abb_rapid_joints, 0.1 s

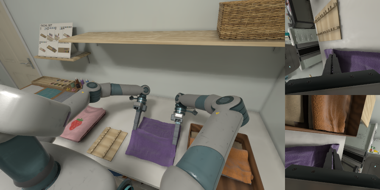R joints 98 26 -124 75 137 -99 -51, 526 -212 869, -73 0 -68, -68 0 73, 5. L joints 90 9 -109 60 135 -105 -41, 550 49 876, -73 -1 -68, 68 0 -73, 3. Torso joints 643. Base. Camera 10 -264 1533, 76 34 -54, 37 -93 -7
T_ROB_R: MoveAbsJ [97.9,25.5,-123.6,75.3,136.6,-98.9,-51.4], vmax, fine, tool0;
T_ROB_R: g_MoveTo 5.1;
T_ROB_L: MoveAbsJ [89.8,9.2,-108.6,60.2,134.6,-104.8,-40.6], vmax, fine, tool0;
T_ROB_L: g_MoveTo 3.0;
Set_torso [642.7];
Set_base [0.0,0.0,0.0];

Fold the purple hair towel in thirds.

T_ROB_R: MoveAbsJ [94.4,22.6,-123.7,67.3,137.5,-103.1,-54.9], vmax, fine, tool0;
T_ROB_R: g_MoveTo 2.5;
T_ROB_L: MoveAbsJ [86.3,5.2,-109.1,49.4,133.9,-110.1,-46.0], vmax, fine, tool0;
T_ROB_L: g_MoveTo 0.6;
